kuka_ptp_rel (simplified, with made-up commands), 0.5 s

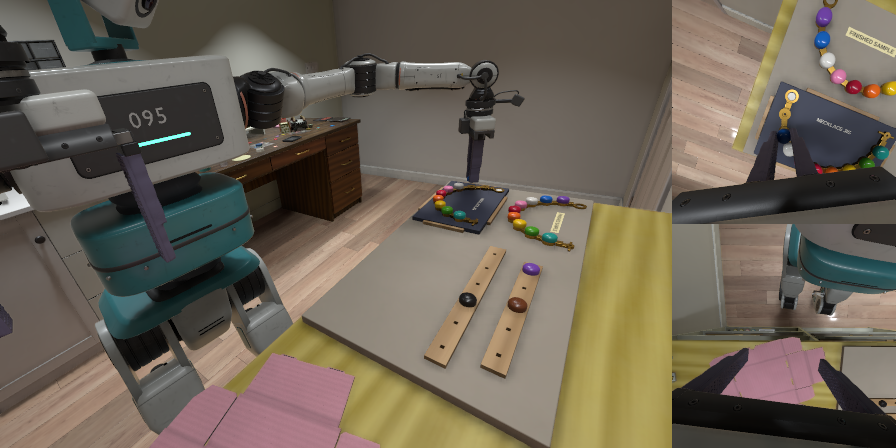R joints 108 41 -76 126 -63 102 -91, 305 -139 1053, 0 0 -100, 0 100 0, 128. L joints 62 94 -68 65 -86 86 10, 302 713 888, 0 0 -100, 62 -79 0, 23. Torso joints 334. Base. Camera 666 -126 1221, -67 58 -47, 69 71 -10

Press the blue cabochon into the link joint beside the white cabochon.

L: PTP_REL {A1 -0.32, A2 -0.12, A3 -0.37, A4 -0.14, A5 0.28, A6 -0.63, A7 -0.07}
L: GRIP(0.0)
